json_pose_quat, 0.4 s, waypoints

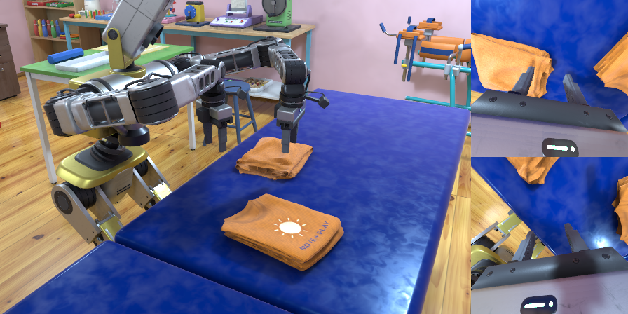R 282 68 126, 0 4 -100, 93 -37 -2, 59. L 458 183 121, -4 5 -100, 12 -99 -5, 58. Base. Camera 923 -850 615, -48 77 -43, 85 53 -1
{"right": {"position": [0.282, 0.068, 0.126], "rotation": [0.015, -0.826, -0.563, -0.009], "gripper": 0.059}, "left": {"position": [0.458, 0.183, 0.121], "rotation": [0.025, -0.998, -0.062, 0.017], "gripper": 0.058}, "base": [0.000, 0.000, 0.000]}

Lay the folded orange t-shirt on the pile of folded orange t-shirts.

{"right": {"position": [0.284, 0.124, 0.112], "rotation": [0.025, -0.929, -0.370, -0.013]}, "left": {"position": [0.453, 0.204, 0.107], "rotation": [0.031, -0.997, -0.063, 0.021]}}
